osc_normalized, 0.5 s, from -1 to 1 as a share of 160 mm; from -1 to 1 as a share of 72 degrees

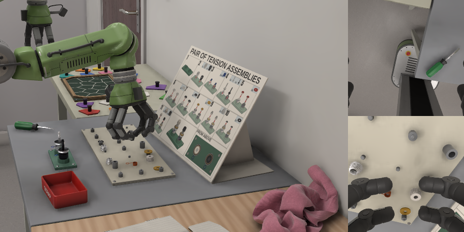R 566 -209 57, 9 -22 -97, 90 44 -1, 26, tips 18 -21 131, 18 21 131, -18 21 130, -18 -21 130. L 369 198 201, 0 0 -100, 20 -98 0, 126, tips 18 74 147, 18 -74 147, -18 -74 147, -18 74 147. Base. Camera 261 -1535 587, 28 90 -32, 96 -29 2

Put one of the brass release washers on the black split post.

[0.246, -0.083, -0.139, 0.003, -0.003, -0.010, 0.59, 0.000, 0.000, 0.000, 0.000, 0.000, 0.000, 0.000, 0.000, 0.000, 0.000, 0.000, 0.000, 0.000, 0.000, 0.000, 0.000, 0.000, 0.000, -1.00, 0.000, 0.000, 0.000, 0.000, 0.000, 0.000, 0.000, 0.000, 0.000, 0.000, 0.000, 0.000, 0.000, 0.000, 0.000]
